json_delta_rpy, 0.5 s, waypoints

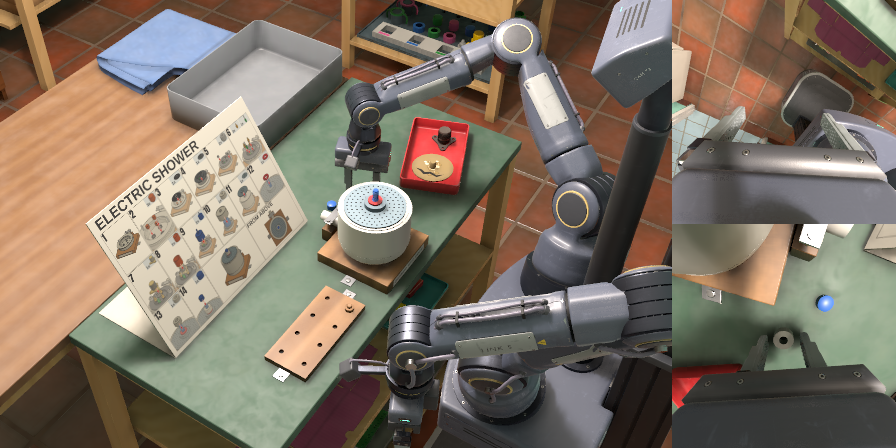R 520 -139 24, 0 0 -100, 93 37 0, 45. L 130 370 113, 0 0 -100, 42 -91 0, 110. Base. Camera -177 1031 1277, 39 -59 -71, -84 -55 0

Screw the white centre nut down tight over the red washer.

{"right": {"position": {"x": 0.0, "y": -0.5, "z": -8.0}, "rotation": {"roll": -0.4, "pitch": -0.2, "yaw": 0.0}, "grip": 0.05}, "left": {"position": {"x": -0.1, "y": 0.1, "z": 0.0}}, "base": {"forward": 0.1, "left": 0.1, "turn_left": 0.0}}
